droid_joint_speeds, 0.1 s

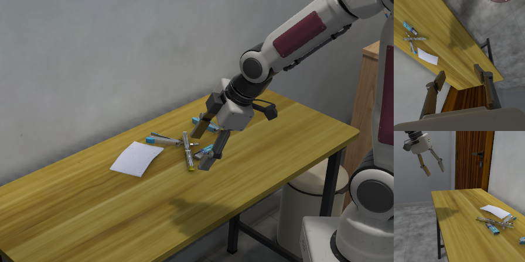R joints 31 -2 138 4 16 130, 376 -209 239, 41 -22 -89, -19 93 -32, 83. Camera 411 1055 1033, -2 -86 -51, -100 0 3

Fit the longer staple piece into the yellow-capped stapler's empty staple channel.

[0.24, 0.25, -0.03, -0.85, -0.43, -0.27, 0.43]
